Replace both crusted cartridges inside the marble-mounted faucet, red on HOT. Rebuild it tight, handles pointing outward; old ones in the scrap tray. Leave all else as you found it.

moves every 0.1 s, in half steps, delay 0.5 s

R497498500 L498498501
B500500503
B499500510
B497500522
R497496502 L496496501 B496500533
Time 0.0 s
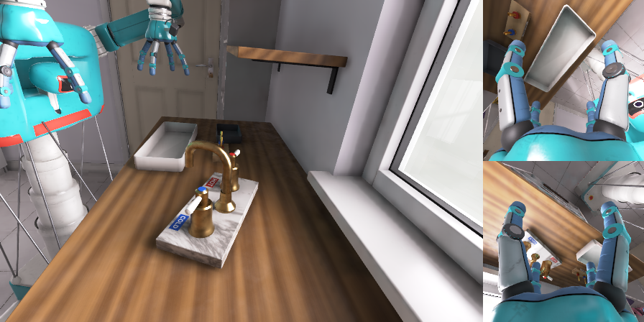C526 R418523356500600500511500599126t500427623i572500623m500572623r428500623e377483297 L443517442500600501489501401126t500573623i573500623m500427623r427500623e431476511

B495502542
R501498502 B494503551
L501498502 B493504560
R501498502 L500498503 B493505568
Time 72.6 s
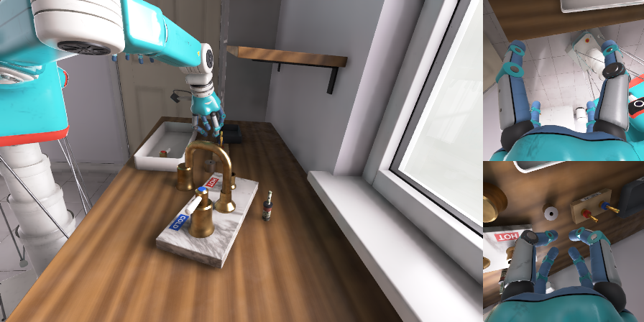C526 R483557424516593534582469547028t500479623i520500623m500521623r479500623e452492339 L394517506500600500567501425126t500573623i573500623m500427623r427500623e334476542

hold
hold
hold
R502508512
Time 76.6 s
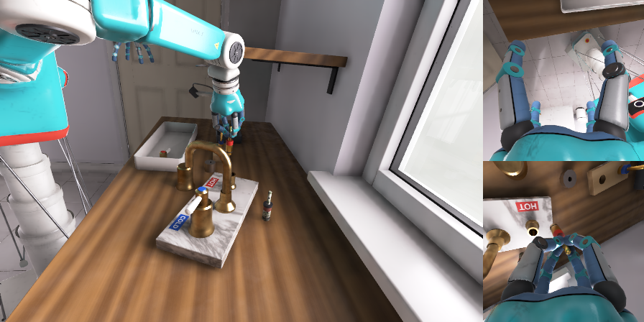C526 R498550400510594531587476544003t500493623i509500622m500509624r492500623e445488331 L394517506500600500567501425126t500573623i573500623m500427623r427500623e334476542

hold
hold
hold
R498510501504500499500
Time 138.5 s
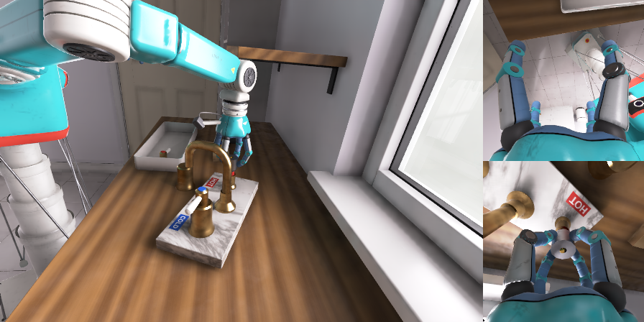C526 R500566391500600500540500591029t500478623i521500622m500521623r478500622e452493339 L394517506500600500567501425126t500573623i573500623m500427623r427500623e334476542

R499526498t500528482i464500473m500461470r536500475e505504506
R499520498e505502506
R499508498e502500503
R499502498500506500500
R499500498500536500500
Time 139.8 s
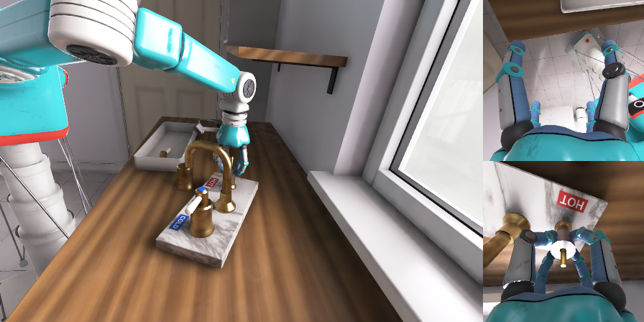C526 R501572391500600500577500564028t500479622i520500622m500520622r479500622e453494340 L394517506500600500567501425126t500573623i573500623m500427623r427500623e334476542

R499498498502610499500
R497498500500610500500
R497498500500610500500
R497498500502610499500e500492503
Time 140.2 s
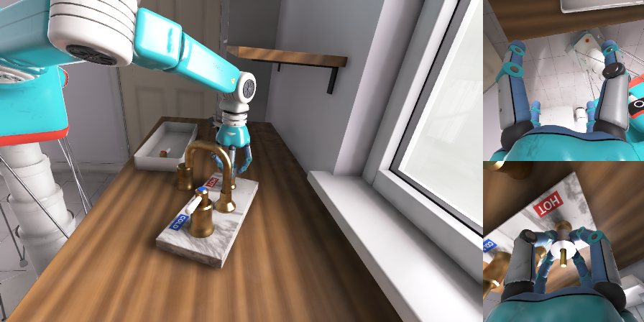C526 R501572391500600500599500486028t500479622i520500622m500520622r479500622e453493341 L394517506500600500567501425126t500573623i573500623m500427623r427500623e334476542

R497498500502608499500
R497498500502600499500
R497498500500584500500
R497498500500550500500
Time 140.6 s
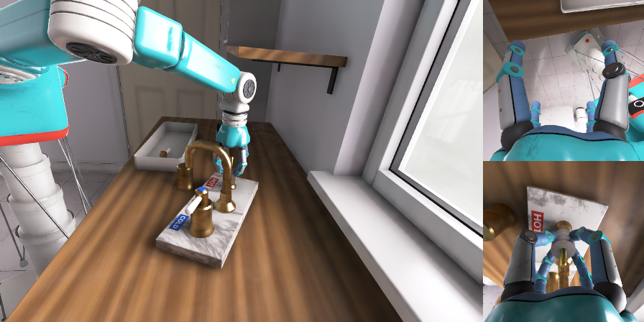C526 R501572391500600500556500417028t500479622i520500622m500521622r479500622e453493341 L394517506500600500567501425126t500573623i573500623m500427623r427500623e334476542

hold
Rt500527483i464500474m500461469r535500476
hold
Rt500521488i471500482m500468479r528500483
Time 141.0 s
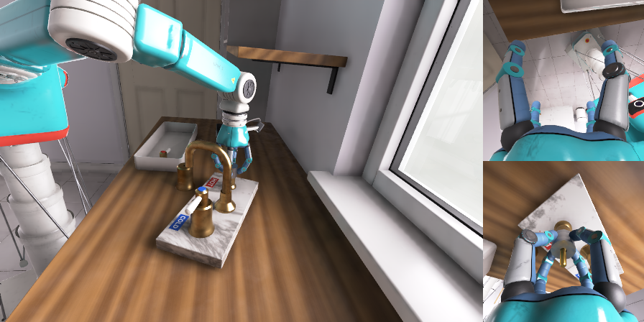C526 R501572391500600500479500402028t500479622i520500622m500520622r479500622e453492341 L395517506500600500567501425126t500573623i573500623m500427623r427500623e334476542

R498496501t500508497i489500496m500488495r511500496
R498494501500496500500t500499500i501500500m500501500r499500500
R498494501502490499500t500498500i502500500m500502500r498500500
R499494498502478499500t500497500i502500500m500502500r497500500
R499496498500456500500t500496500i503500500m500503500r497500500
R500496500498436501500r497500500
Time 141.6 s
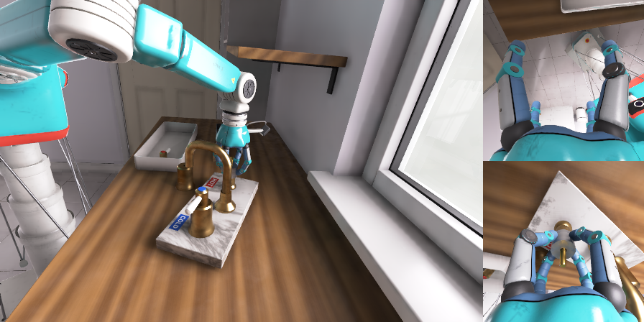C526 R501572391500600499458500409028t500479622i520500622m500520622r479500622e453492341 L395517506500600500567501425126t500573623i573500623m500427623r427500623e334476542

R500496500500414500500t500499500i502500499r498500500
R499498498500398500500t500499500i502500500m500503500
R499498498500392500500t500499500i502500500r498500500
R499498498500390500500e500494503
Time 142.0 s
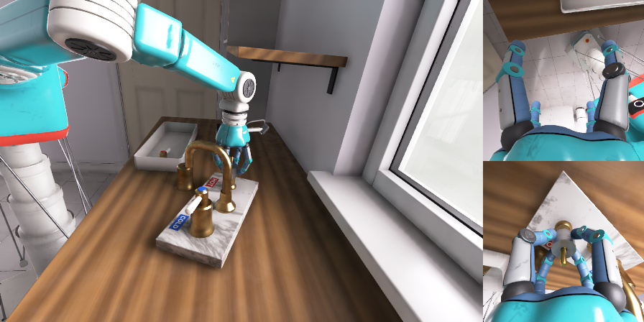C526 R500571391500600500466500406034t500476623i524500623m500524623r476500622e453492341 L394517506500600500567501425126t500573623i573500623m500427623r427500623e334476542

R499498498500390500500t500499500i502500500
R500496500500390500500m500501500
R499498498498390501500t500499500
R499496498500388500500
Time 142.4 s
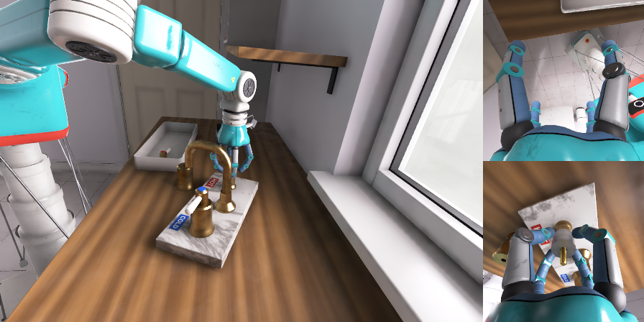C526 R501571391500600500537500407040t500473623i526500623m500527623r474500622e453493340 L394517506500600500567501425126t500573623i573500623m500427623r427500623e334476542

R499496498500390500500
R499498498499390498500
R498498501499390498500
R497498500498392501500t500504500i497500500m500496500r503500500
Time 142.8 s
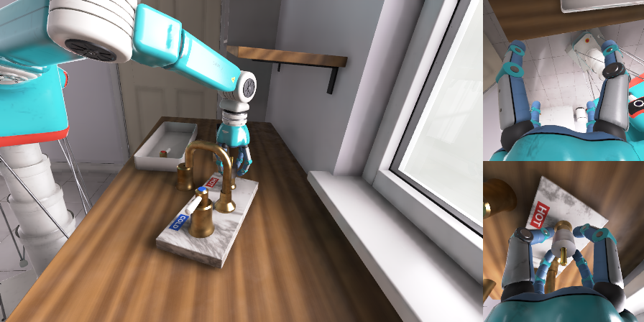C526 R501571391500600500590500456043t500472623i528500623m500528623r472500623e453493341 L394517506500600500567501425126t500573623i573500623m500427623r427500623e334476542

R499496498498406501500t500511500i489500500m500488500r511500500
R499498498500424500500t500511500e501498502
R500498500500456500500t500503499i495500499m500495498r504500499
Rt500513493i482500490m500480489r518500490
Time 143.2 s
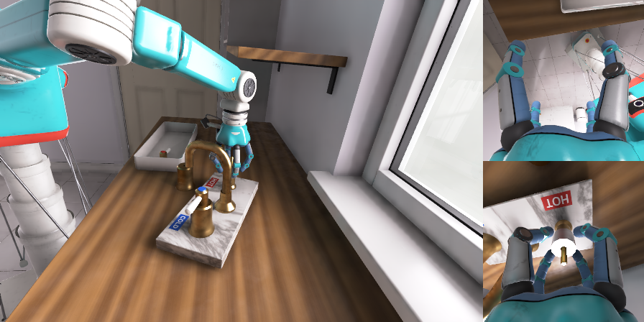C526 R501571391500600500593500537044t500471623i529500623m500528623r472500623e453494340 L394517506500600500567501425126t500573623i573500623m500427623r427500623e334476542

R499500498500498500500t500523486i468500479m500467477r532500479
R499498498502506499500t500527482i464500473m500462472r536500473
R499496498502536499500i465500475m500463473r535500475
R499496498500570500500t500526483
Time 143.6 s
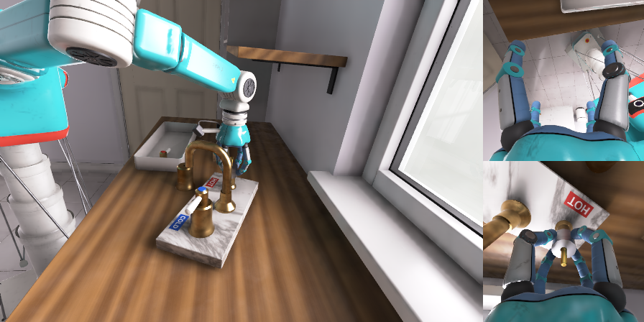C526 R501571391500600500546500589031t500478624i523500623m500523624r478500623e453494340 L394517506500600500567501425126t500573623i573500623m500427623r427500623e334476542

R500496500500592500500t500525484
R500496500500604500500
R500496500502610499500e500494503
R500496500502610499500
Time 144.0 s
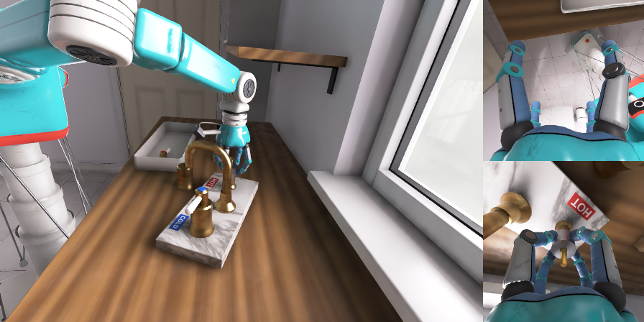C526 R501572391500600500545500589028t500480622i521500622m500521622r479500622e453494340 L394517506500600500567501425126t500573623i573500623m500427623r427500623e334476542

R499496498502610499500
R499496498502610499500
R500496500500610500500
R500496500500610500500
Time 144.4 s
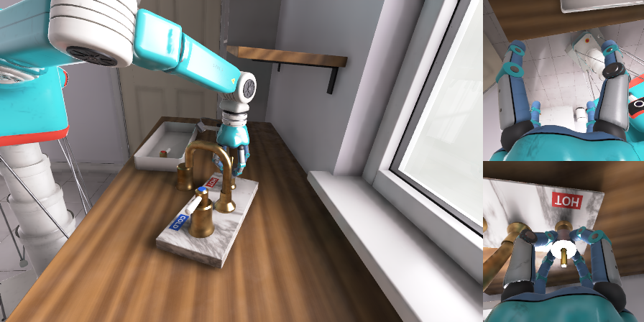C526 R500572391500600500588500547028t500480622i521500622m500521622r479500622e453494340 L394517506500600500567501425126t500573623i573500623m500427623r427500623e334476542

R499496498502612499500e500490503
R499494498502612499500
R499496498502610499500
R499496498502608499500
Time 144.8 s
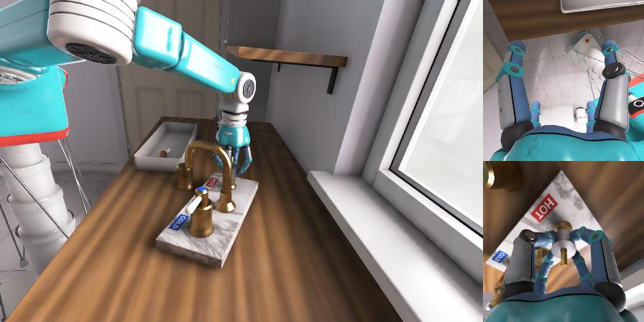C526 R500572391500600500594500466028t500480622i521500622m500521622r479500622e453493340 L395517506500600500567501425126t500573623i573500623m500427623r427500623e334476542

R499494498500600500500
R499494498500584500500
R499494498500550500500
hold
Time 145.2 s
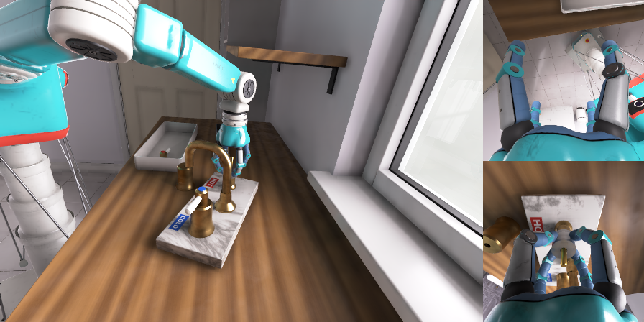C526 R501572391500600500537500407028t500480622i521500622m500521622r479500622e453492341 L395517506500600500567501425126t500573623i573500623m500427623r427500623e334476542

hold
hold
Rt500514493i480500490m500479489r520500490
R499494498502496499500t500499500i499500500m500499500r501500500
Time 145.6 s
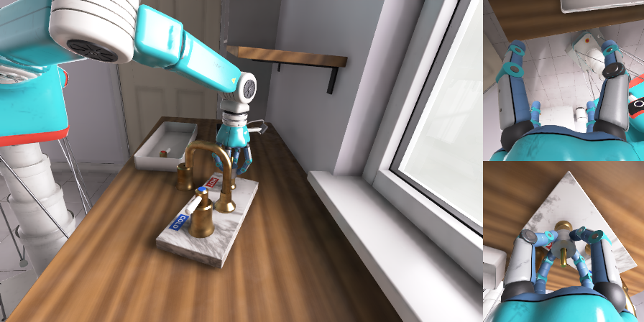C526 R501572391500600500465500406028t500480622i521500622m500521622r479500622e453493341 L395517506500600500567501425126t500573623i573500623m500427623r427500623e334476542

R499494498502490499500t500499500i501500500m500501500r499500500
R499496498500480500500t500498500i502500500m500502500r498500500
R499496498499458498500t500497500i503500500m500503500r497500500
R497498500499434498500
R497498500498412501500i502500500
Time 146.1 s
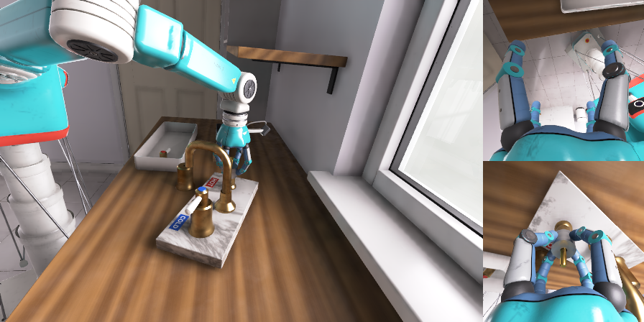C526 R501572391500600500458500409028t500479622i521500622m500521622r479500622e454493341 L395517506500600500567501425126t500573623i573500623m500427623r427500623e334476542

R499498498498398501500i502500500m500502500r499500500
R500498500500392500500t500498500i502500500m500503500r498500500e500494503
R497498500500390500500i502500500r498500500
R497496500500390500500i502500500r498500500
